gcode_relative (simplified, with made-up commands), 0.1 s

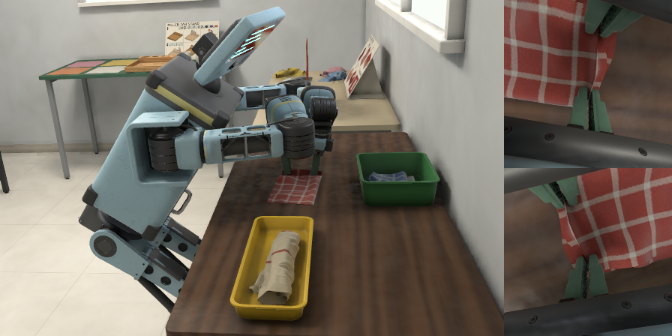R 369 87 18, 13 -9 -99, -14 -99 7, 6. L 458 82 15, -13 2 -99, 14 99 1, 5. Base. Camera 479 -1534 645, -13 93 -35, 99 12 -6

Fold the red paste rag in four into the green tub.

T1 G91 G1 X-0.1 Y0.5 Z2.5 A0.0 B0.0 C0.0 S5.2
T2 G91 G1 X0.0 Y0.0 Z0.0 A0.0 B0.0 C0.0 S4.1
